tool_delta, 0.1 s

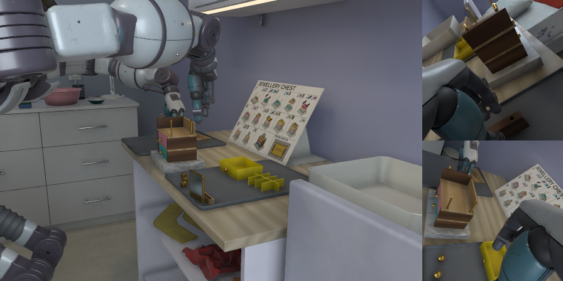R -25 168 1034, 1 100 5, 21 -5 98, 37, tips 21 18 153, 21 98 154, 8 55 92. L -148 327 1507, 2 100 -5, -47 5 88, 27, tips 21 -34 153, 34 -82 155, 9 -82 154. Base. Camera 388, 0 23 97, 100 0 0

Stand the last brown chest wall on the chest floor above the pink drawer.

R500500500500500500499t500500500i500501500m500500499 L500500506500500500499t500500500i500500500m500500500 B500500500
